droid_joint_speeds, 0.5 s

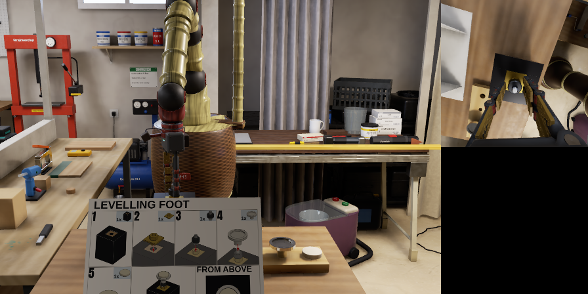R joints -8 27 29 80 0 44 -111, 657 90 200, -1 0 -100, -88 -48 1, 42. Torso joints 412. Camera 1952 456 666, -96 -16 -25, -17 99 0

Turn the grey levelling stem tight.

[0.00, 0.00, 0.00, 0.00, 0.00, 0.00, -0.64, 0.82, 0.000]
